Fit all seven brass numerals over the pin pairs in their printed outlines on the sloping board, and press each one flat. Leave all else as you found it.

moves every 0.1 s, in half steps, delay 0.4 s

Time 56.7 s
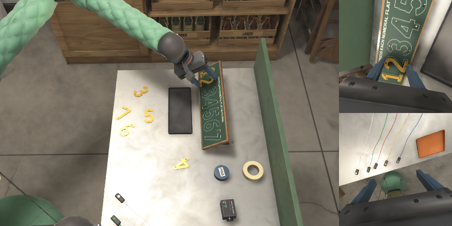C556 R449723291500600500492500400110e387696185 L526751453557582500418557500059e389695523

hold
L499498497
L498498499
hold
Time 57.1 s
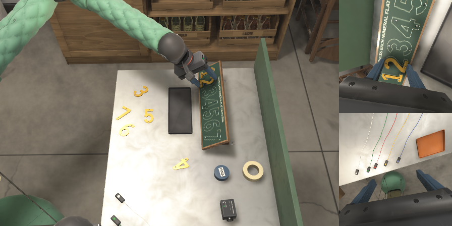C556 R449723291500600500492500400110e387696185 L526751453558582500418558500059e389695523

hold
hold
L497496498500500500513
hold
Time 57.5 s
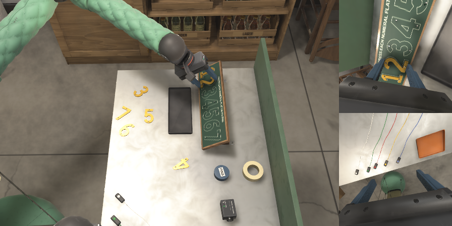C556 R449723291500600500492500400110e387696185 L526752453557582500418557500059e389695523

hold
hold
L497492498
L494488499
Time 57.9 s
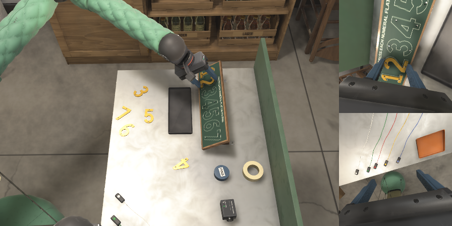C556 R449723291500600500492500400110e387696185 L526752453557582500418557500070e389696523

L495484497
L501480498
L513476498
L523472500e530486476
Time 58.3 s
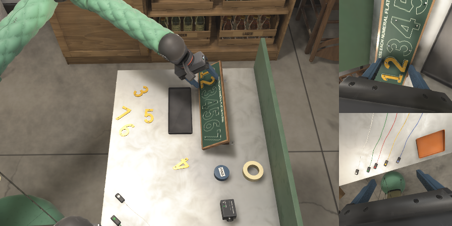C556 R449723291500600500492500400110e387696185 L526752453557582500418557500072e389696523

L531474499e532482472
L531480499
L522490499
L513498498
